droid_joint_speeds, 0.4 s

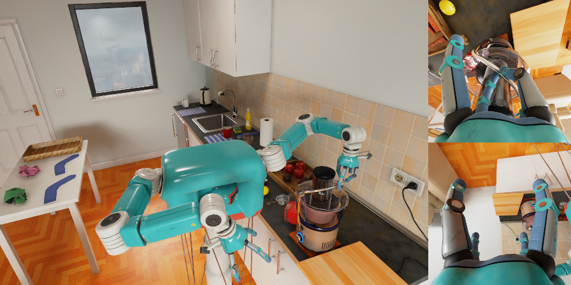R joints 90 39 -58 96 103 -80 -57, 434 -5 394, 0 43 -90, -70 65 31, 126, tips 0 -73 123, 72 0 123, 0 72 123, -72 0 123. L joints 98 144 -89 124 -72 99 34, 163 568 370, -1 0 -100, 83 56 -1, 5, tips 0 8 124, 76 0 122, 0 -10 126, -85 0 118. Torso joints 610. Base. Camera 976 -212 1046, -88 21 -43, 26 96 -6

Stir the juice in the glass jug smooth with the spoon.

[0.01, -0.01, 0.00, -0.01, 0.00, -0.01, 0.00, 0.00, 0.000, 0.000, 0.000, 0.000, 0.000, 0.000, 0.000, 0.000, 0.000, 0.000, 0.000, 0.000, -0.21, -0.09, 0.48, -0.21, 0.25, 0.22, -0.03, 0.71, 0.000, 0.054, 0.007, 0.038, 0.000, -0.024, 0.000, -0.045, 0.000, -0.013, 0.000, -0.011, -0.003, 0.000, 0.000, 0.000]
